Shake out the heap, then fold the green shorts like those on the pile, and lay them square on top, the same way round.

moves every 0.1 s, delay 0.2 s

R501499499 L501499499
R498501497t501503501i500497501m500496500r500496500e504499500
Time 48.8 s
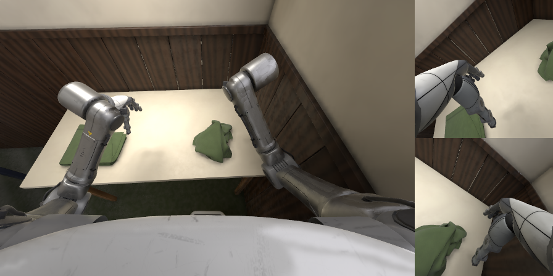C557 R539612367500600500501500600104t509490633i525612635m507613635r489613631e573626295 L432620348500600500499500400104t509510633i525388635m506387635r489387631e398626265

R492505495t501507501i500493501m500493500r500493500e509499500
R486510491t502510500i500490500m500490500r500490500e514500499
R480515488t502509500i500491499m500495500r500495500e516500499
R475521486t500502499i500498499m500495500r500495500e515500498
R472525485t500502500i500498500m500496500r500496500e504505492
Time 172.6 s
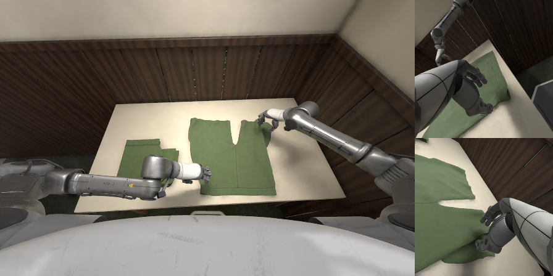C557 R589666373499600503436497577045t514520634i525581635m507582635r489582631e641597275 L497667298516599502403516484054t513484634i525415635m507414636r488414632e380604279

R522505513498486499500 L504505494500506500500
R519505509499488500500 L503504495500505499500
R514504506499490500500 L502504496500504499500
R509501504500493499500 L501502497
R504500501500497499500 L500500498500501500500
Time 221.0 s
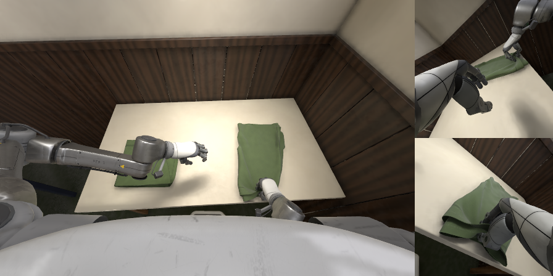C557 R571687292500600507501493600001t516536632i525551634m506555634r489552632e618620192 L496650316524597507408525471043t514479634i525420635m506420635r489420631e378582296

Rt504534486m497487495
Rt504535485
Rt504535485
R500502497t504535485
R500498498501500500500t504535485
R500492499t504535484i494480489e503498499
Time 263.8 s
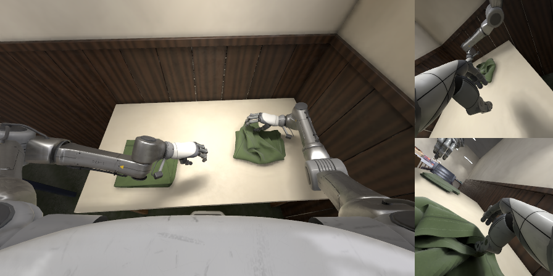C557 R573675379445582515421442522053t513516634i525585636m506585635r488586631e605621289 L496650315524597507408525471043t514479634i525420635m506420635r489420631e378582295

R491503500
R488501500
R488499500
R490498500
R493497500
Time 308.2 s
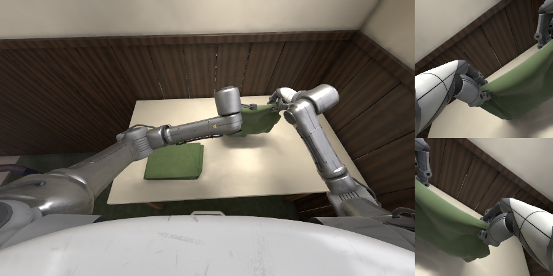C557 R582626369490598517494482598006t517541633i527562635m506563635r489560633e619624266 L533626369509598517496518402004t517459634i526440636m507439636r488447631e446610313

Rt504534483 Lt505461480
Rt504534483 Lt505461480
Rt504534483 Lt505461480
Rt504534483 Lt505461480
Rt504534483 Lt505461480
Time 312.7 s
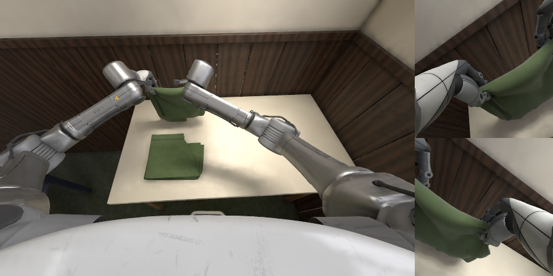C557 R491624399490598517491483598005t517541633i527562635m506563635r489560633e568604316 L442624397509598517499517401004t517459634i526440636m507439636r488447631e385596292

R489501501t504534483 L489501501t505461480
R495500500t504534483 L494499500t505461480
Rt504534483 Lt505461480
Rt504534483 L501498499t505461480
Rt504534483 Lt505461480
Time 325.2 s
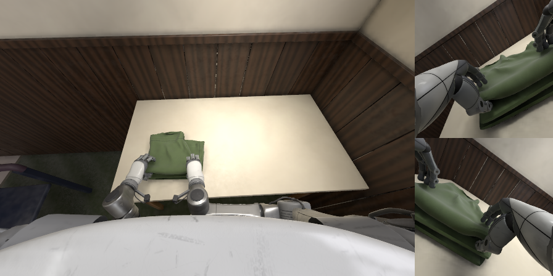C557 R488677318488590543492456590051t513517634i525584635m506584635r489584632e582642260 L438676318510589543498544410049t514480634i526415635m507414635r488416632e403624195

R501498499 L501498498
R500497498t500501500
R500497498 L501498498
R501497498t500502500 Lt499503500
R501497499 L501498499t500500501
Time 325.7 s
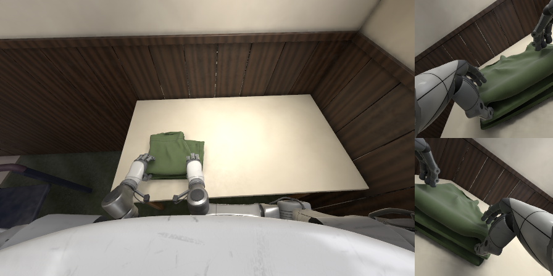C557 R487676318488590543492456590062t512511634i524589635m506589635r489590631e582642260 L438675318510590543498543410066t512492633i525411635m506411635r488410631e402623195

R501498499 L501497499t500497501
R501498499 L501497499t501494501
R501497498 L501497498t501494500
R501497498 L501497498
L501497498
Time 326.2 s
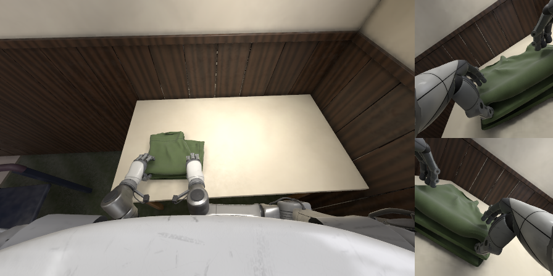C557 R488675318488590543492456590061t512512634i524589635m506589635r489590631e582642260 L438674318510590543498543410064t512490634i525411635m506411635r488410631e401623194

R501498498 L501497498t500499500
R501497498
L501498499
hold
hold
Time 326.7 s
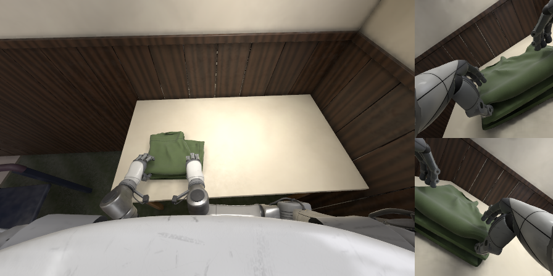C557 R488674317488590543492456590061t512512634i524589635m506589635r489590631e582642260 L438673317510590543498544410061t512488634i525411635m506411635r488410631e401622194

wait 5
R501493497 L501492497e493495500
R502485495 L500485494e488491498
R504477493e502500501 L499479492e485487497
R506472492e503499501 L497474492e480484498
R510472494498499500500e507498502 L496471495498502501500
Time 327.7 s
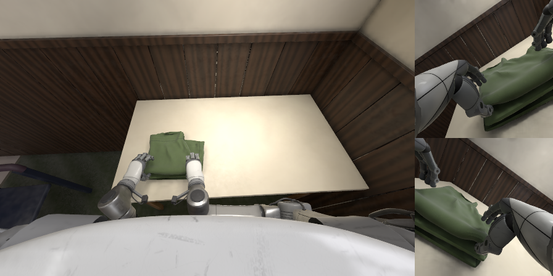C557 R488671316488590543492456590061t512512634i524589635m506589635r489590631e583642259 L438670316510590543498544410061t512487634i525411635m506411635r488410631e398620194

R515475498496498499500 L494473499496504501500
R520477501496497499500 L490474501495505501500
R524478502495496499500 L487475501494506501500
R530478502495496499500e527491508 L485476501494506501500
R534480502495496499500e532488508 L482477502494505501500
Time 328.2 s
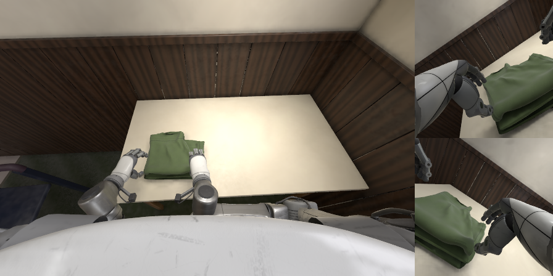C557 R494657314487592538489461591061t512513634i525589635m506589635r489590631e588640261 L434656314511592538493539408061t512487634i525411635m506411635r488410631e380607199

R540482503495497499500e538485506 L479479503494505501500
R544484504495497499500e543480504 L476481504494505501500
R549487506495496499500e550474501 L473484504494505501500
R552489507495496499500e555467499 L471487505494505502500
R551492507496497499500e554463497 L472490505495505502500
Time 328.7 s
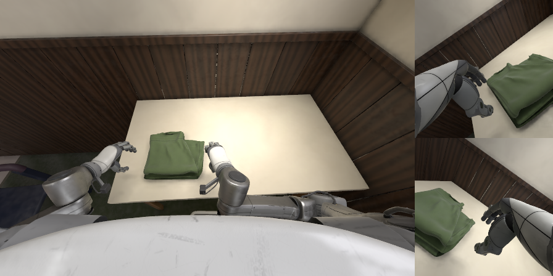C557 R514647316486595527482470594061t512513634i525589635m506589635r489590631e608633264 L423645315513596526483528405061t512487634i525411635m506411635r488410631e361581211

R546494507496498499500e548462494 L474493505496504501500
R537497506497498499500e537467493 L479496504497503501500
R527498504e526474495 L485498503498502501500
R514499502499500500500e514487497 L492499502
L498499500499500500500
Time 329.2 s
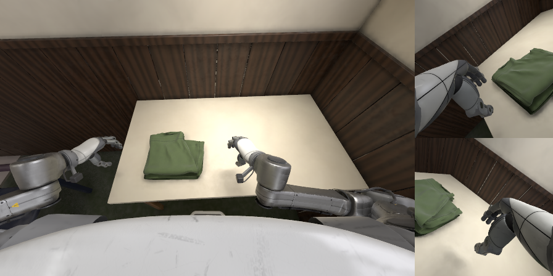C557 R536643319486597519476478595061t512513634i525589635m506589635r489590631e635614261 L409641318513598516475519405061t512487634i525411635m506411635r488410631e354558219

R501500499
hold
hold
hold
hold
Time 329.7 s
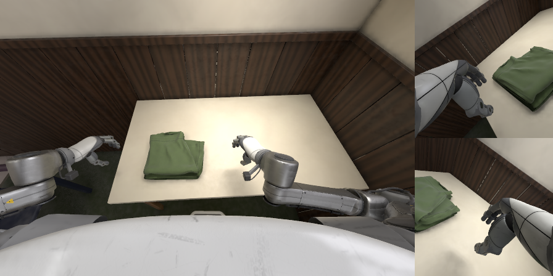C557 R542643320486597518476479595061t512513634i525589635m506589635r489590631e639610260 L406641319513598514474517405061t512487634i525411635m506411635r488410631e353555221

hold
hold
hold
hold
hold
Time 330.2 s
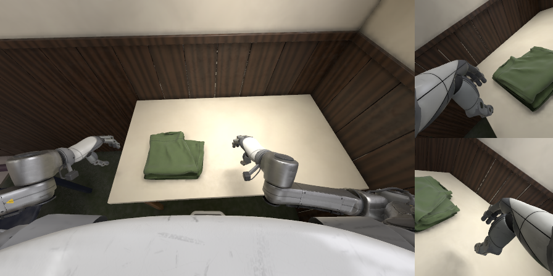C557 R542643320486597518476479595061t512513634i525589635m506589635r489590631e638610260 L407641319513598514474517405061t512487634i525411635m506411635r488410631e353555221

hold
hold
hold
hold
hold
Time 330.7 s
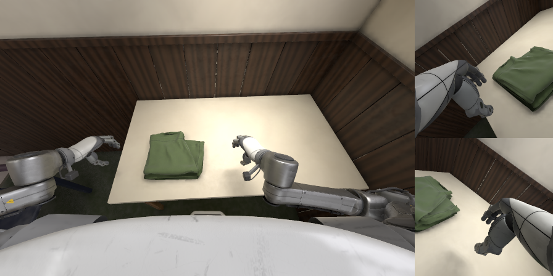C557 R542643320486597518476479595061t512513634i525589635m506589635r489590631e638610260 L407641319513598514474517405061t512487634i525411635m506411635r488410631e353555221

done
